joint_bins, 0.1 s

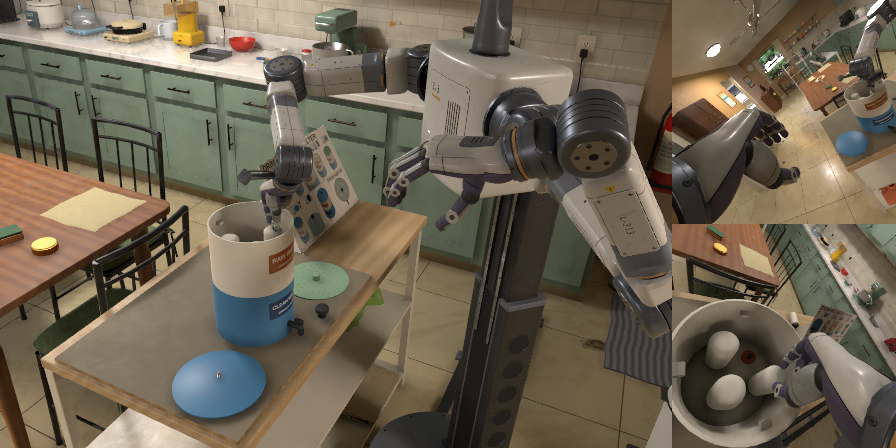R joints 82 28 -104 108 69 -112 166, 463 -168 1099, 0 0 -100, 10 -100 0, 12, tips 14 29 124, 16 67 125, 7 44 68, -10 41 61, -21 40 54. L joints -2 69 52 108 114 -89 -24, 395 428 1433, 30 -28 -91, -66 63 -41, 50, tips 15 -14 125, 21 -79 125, 4 -79 125, -13 -80 121, -27 -82 110. Torso joints 924. Base. Camera 718 1021 1776, -29 -82 -49, -95 31 3

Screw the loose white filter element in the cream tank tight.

137 134 116 142 108 144 99 24 128 131 127 128 127 127 128 128 128 128 128 128 128 128 128 128 129 127 128 128 129 128 132 128 128 128 128 128 128 128 128 128 128 128 128 128 128 128 127 128 128 128
